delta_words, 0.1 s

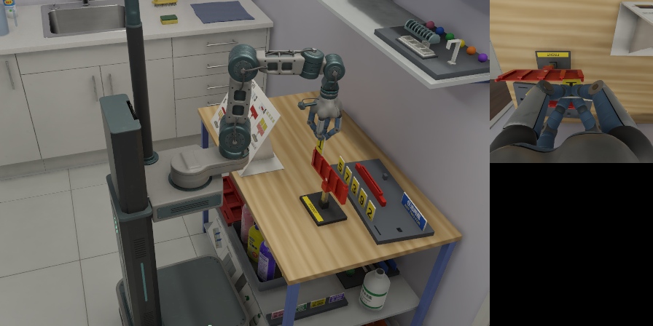R 312 990 1477, 0 100 0, 42 0 91, 5, tips 0 -11 157, 12 0 157, 0 13 157, -13 0 156. Base. Camera 2093, 2 61 79, 100 -4 0

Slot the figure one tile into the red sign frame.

R down 9 near 1 tipaway 0 close 5t500513493i479500487m500479487r521500488 B500500500
